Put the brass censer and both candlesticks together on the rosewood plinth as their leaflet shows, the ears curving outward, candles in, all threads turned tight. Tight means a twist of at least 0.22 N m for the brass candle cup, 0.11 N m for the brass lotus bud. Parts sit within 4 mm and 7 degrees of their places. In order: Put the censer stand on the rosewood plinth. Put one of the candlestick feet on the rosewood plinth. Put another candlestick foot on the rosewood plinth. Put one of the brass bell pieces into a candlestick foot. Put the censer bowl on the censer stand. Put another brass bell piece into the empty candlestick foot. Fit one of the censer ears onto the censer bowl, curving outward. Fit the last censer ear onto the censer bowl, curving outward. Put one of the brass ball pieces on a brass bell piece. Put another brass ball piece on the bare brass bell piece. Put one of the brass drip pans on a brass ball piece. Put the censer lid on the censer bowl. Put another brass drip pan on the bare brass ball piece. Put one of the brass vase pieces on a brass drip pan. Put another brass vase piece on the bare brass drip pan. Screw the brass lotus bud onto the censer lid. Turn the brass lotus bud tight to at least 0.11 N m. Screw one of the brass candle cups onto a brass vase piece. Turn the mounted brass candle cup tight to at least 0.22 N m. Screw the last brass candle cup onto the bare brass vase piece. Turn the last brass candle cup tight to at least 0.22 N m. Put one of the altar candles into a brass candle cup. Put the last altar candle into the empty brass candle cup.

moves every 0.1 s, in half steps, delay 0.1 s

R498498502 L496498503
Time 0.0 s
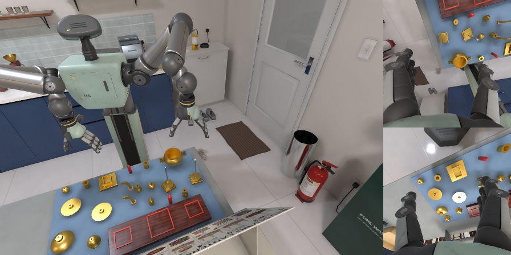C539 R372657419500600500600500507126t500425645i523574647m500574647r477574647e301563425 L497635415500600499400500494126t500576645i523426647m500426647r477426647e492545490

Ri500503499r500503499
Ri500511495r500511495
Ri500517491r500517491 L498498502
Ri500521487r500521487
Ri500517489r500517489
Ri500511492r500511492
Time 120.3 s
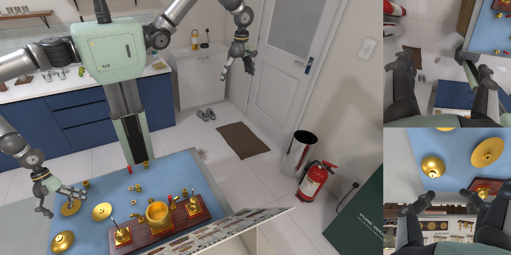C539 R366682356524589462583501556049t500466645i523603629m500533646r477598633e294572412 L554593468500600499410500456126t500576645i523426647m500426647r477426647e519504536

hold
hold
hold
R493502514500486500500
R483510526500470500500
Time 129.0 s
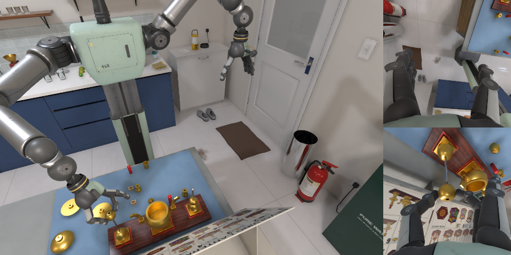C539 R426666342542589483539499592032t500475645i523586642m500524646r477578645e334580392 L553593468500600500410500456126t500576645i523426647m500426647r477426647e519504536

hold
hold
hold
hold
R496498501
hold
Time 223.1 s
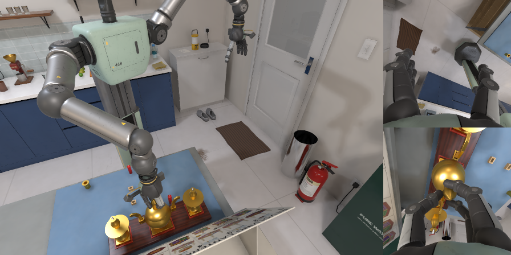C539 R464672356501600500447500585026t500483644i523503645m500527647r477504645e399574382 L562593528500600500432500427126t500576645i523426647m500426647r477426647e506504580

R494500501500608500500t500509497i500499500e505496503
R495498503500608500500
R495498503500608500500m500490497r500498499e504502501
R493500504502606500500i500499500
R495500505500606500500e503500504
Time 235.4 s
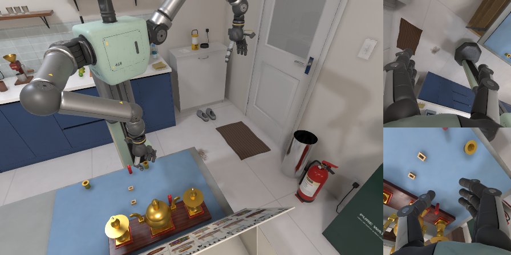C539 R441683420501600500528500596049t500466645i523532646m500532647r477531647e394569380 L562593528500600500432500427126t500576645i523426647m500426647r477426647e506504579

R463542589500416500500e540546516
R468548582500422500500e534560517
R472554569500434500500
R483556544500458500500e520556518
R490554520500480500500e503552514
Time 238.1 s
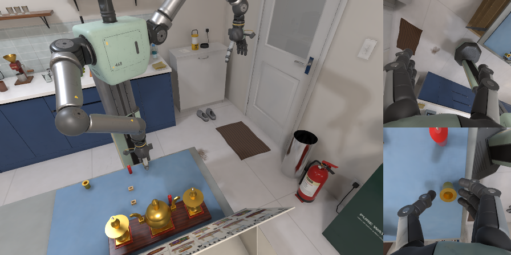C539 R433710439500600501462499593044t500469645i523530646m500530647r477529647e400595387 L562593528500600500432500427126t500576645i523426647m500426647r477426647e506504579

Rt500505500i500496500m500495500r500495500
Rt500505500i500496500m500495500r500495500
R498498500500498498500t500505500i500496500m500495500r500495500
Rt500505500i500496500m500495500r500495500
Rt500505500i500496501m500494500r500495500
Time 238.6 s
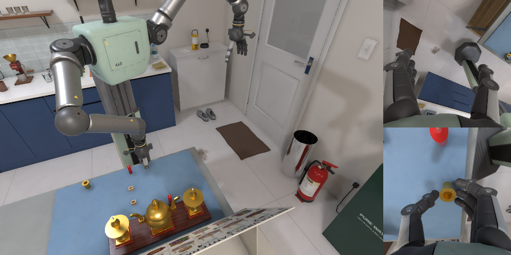C539 R433710439501600501462500592031t500475645i523524646m500523647r477522647e399595387 L562593528500600499432500427126t500576645i523426647m500426647r477426647e506504579

Rt500502500i500496501m500499500r500495500
Rt500499500i500496500m500500499r500495500
Ri500494500r500495500
R496500501500498500500i500494500r500495500
Ri500495500r500495500
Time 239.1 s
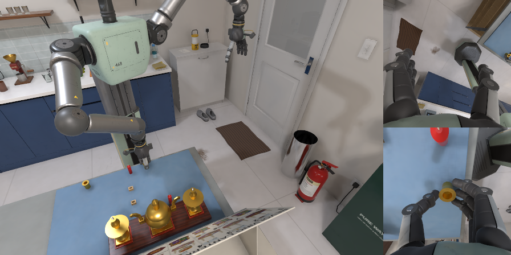C539 R433710439501600501461500592030t500475645i523517647m500523647r477514647e399595387 L562593528500600500432500427126t500576645i523426647m500426647r477426647e506504579

Rt500501500i500494500r500495500
Ri500494500r500495500
Ri500494500r500494500
Ri500494500r500494500
R498498500500498500500i500494500
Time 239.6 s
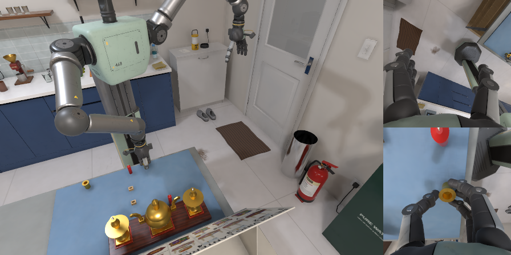C539 R433710439501600501461500592030t500476645i523510647m500523646r477507647e399595387 L562593528500600500432500427126t500576645i523426647m500426647r477426647e506504579

Rt500503499i500499499r500499499
Rt500507498i500498498m500497499r500498498
Rt500511497i500497498m500495499r500497498
R498496498t500511496i500497498m500494498
R498490498i500497499m500492498r500496499
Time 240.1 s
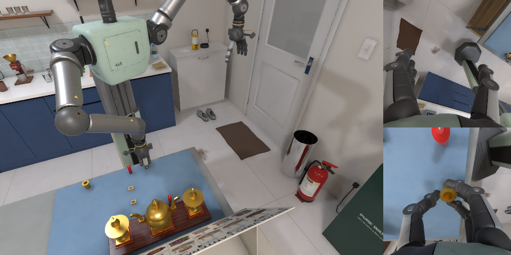C539 R433710439501600501460500592027t500479644i523505645m500524647r477503645e400595387 L562593528500600500432500427126t500576645i523426647m500426647r477426647e506504579

R497474496500498500500t500508497m500490497
R498460488500492500500m500489497
R496454460500476500500t500507498
R492452432500460500500m500488497r500499499
R491450416500450500500
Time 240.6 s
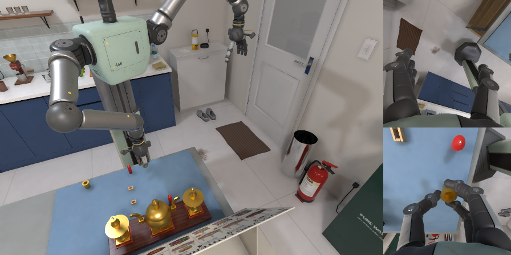C539 R433700431501600501445500583026t500481644i523504645m500524647r477501645e394585382 L562593528500600499432500427126t500576645i523426647m500426647r477426647e506504579

R491448410500446500500e433450475
R491444406500444500500
R490444404500442500500
R493444406500442500500
R491446410498444500500
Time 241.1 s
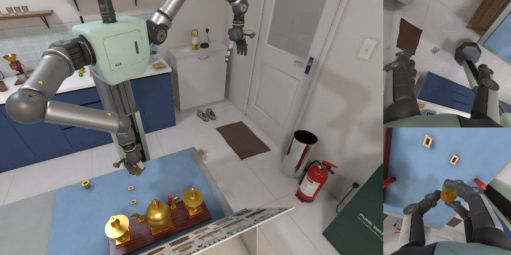C539 R431686406501600501411500545026t500480644i523503645m500524647r477501644e377570377 L562593528500600500432500427126t500576645i523426647m500426647r477426647e506504579

R491446410498444500500e451468498
R491444408500442500500e453476500
R491444406500442500500
R493446407500444500500
R491446408498444500500
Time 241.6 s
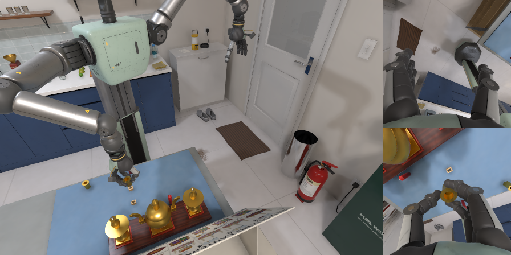C539 R429671380500600501400500494026t500480644i523503645m500524647r477501644e365562377 L562593528500600500432500427126t500576645i523426647m500426647r477426647e506504579

R493444407498442500500
R491446410500444500500r500500501
R493444407500444500500
R491444410498444500500e517464503
R492448414498446500500
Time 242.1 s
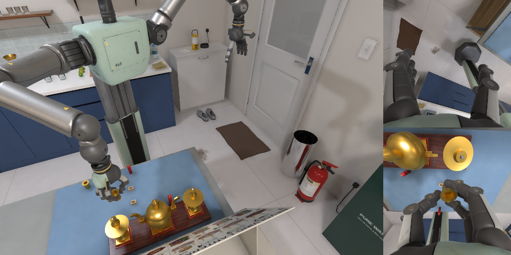C539 R428657355500600501417501445026t500480644i523503645m500524647r477501645e364553378 L562593528500600500432500427126t500576645i523426647m500426647r477426647e506504579

R494452424498452498500
R495466446500464500500
R496480472500480500500
R498492492
hold
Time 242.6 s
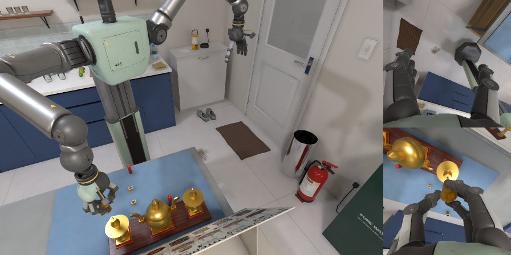C539 R427649342501600501435501424026t500480644i523503645m500524647r477501646e367549378 L562593528500600500432500427126t500576645i523426647m500426647r477426647e506504580

R498498502498500500500
hold
R498500502
R498516502498500500500
R500534502495500503500
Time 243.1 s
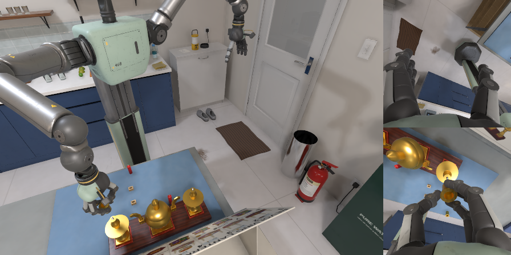C539 R427650342500600500435500424026t500480644i523503645m500524647r477501646e367549378 L562593528500600500432500427126t500576645i523426647m500426647r477426647e506504580

R499542504495500505500
R501540504495500503500m500488496r500499499
R501536504495500503500
R499528504
R498520502
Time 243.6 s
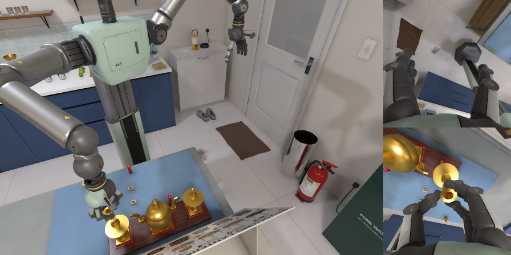C539 R427661342497600495435494424026t500480644i523503645m500524646r477500645e371554377 L562593528500600500432500427126t500576645i523426647m500426647r477426647e506504579

R496514503
R498508502
hold
hold
R498496502
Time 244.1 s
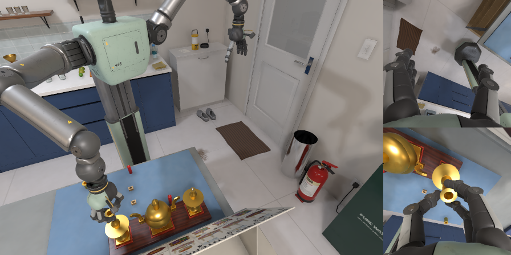C539 R427664343497600495435494424026t500480644i523503645m500524646r477500645e372556377 L562593528500600500432500427126t500576645i523426647m500426647r477426647e506504580

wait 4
R498496502
hold
hold
hold
R496500503500502498500
R496502503
R496502503500502498500
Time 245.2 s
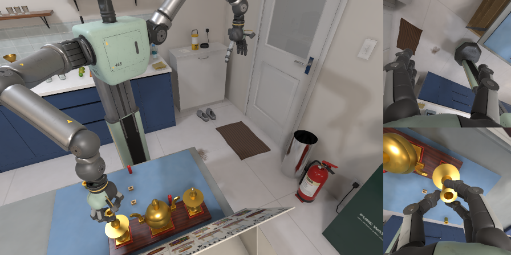C539 R427664343498600495435495425026t500480644i523503645m500524646r477500645e371556377 L562593528500600500432500427126t500576645i523426647m500426647r477426647e506504580

R498502502498506498500
R498500502500526500500
R498500502500548500500e508520498
R500500500500574500500
R498498500500594500500
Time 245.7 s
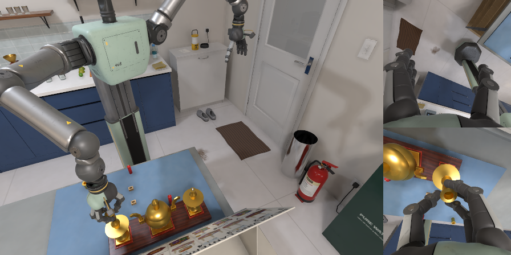C539 R427665343497600495417495444026t500480644i523503645m500524646r477500645e371559377 L562593528500600500432500427126t500576645i523426647m500426647r477426647e506504579

R498498500500600500500
R498500500500604500500
R498498500500602500500e514514499
R498498500500604500500
R496498501500604500500
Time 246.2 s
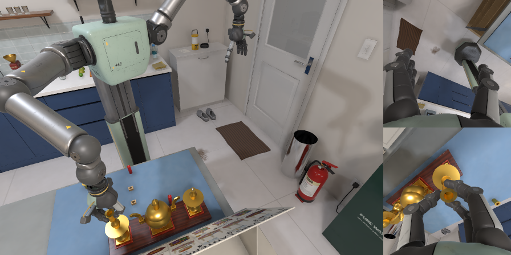C539 R427665342495600500406495534026t500480644i523503645m500524646r477500645e373563377 L562593528500600500432500427126t500576645i523426647m500426647r477426647e506504580

R496498501500604500500
R496498501500604500500e504508499
R496498501498604500500e502498502
R496498501498604500500e500496500
R496498503500604500500
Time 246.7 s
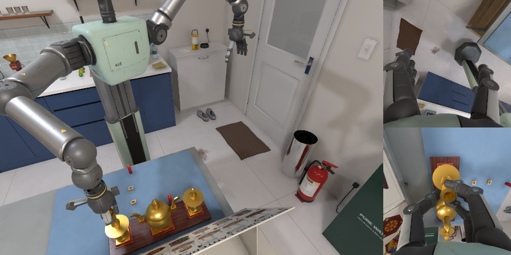C539 R427665342497600504465495594026t500480644i523503645m500523646r477500645e372565377 L562593528500600500432500427126t500576645i523426647m500426647r477426647e506504580

R495498503500604500500
R495498503500604500500
R497498505500606498500
R497498505500602498500
R497498505500602500500e490510500
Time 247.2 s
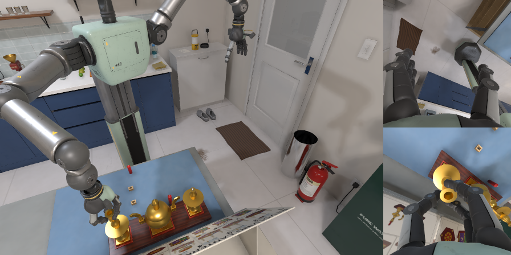C539 R426665342503600505565495576026t500480644i523503645m500523646r477500645e365569377 L562593528500600500432500427126t500576645i523426647m500426647r477426647e506504580

R497498507500604500500
R497498507500604500500
R497498505500602500500
R499498506500604500500
R499498506500602498500e496506499
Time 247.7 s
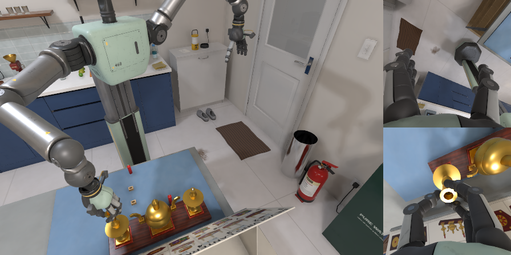C539 R426665342505600501599495490026t500480644i523503645m500523646r477500645e361572377 L562593528500600500432500427126t500576645i523426647m500426647r477426647e506504579

R501498506500604498500
R501498506500602500500
R501498504500604500500
R501498504500602500500
R501498504500592500500
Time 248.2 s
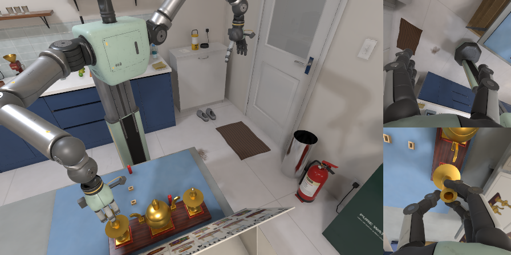C539 R426665343504600496548495413026t500480644i523503645m500524646r477500645e361575378 L562593528500600500432500427126t500576645i523426647m500426647r477426647e506504579

R501498504500572500500t500507498m500487496r500501500e512502500
R501498504500542500500
hold
hold
hold
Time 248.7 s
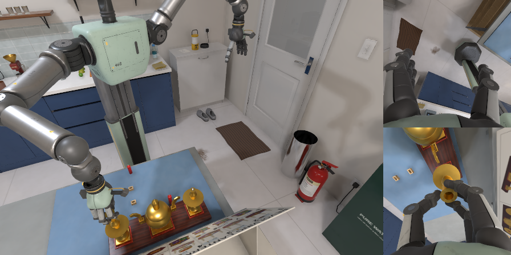C539 R427665343502600495506495400026t500480644i523503645m500524646r477501645e362575378 L562593528500600500432500427126t500576645i523426647m500426647r477426647e506504579

Rt500503499m500493498
Rt500500499m500499500
R498498502498498500500t500499500i500501500m500501500
Rt500499500r500501500
R498498502500498500500t500499500i500502500r500502500
Rt500498500i500502500m500501500r500503500
R498498502500496500500t500495500i500507500m500504499r500507500
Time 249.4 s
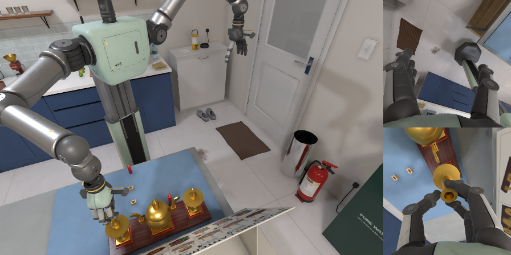C539 R427665343502600495508495400029t500479644i523504645m500526647r477502645e362575378 L562593528500600500432500427126t500576645i523426647m500426647r477426647e506504579

R498498502500492500500t500491501i500517501m500509500r500516501
R498498500500476500500t500488500i500523501m500511500r500525501
R496498501502452502500t500489501i500521502m500509501r500529501e508484498
R494496499502426502500t500493500i500513501m500505500r500517501
R496496499502406502500t500498500m500501500r500507501
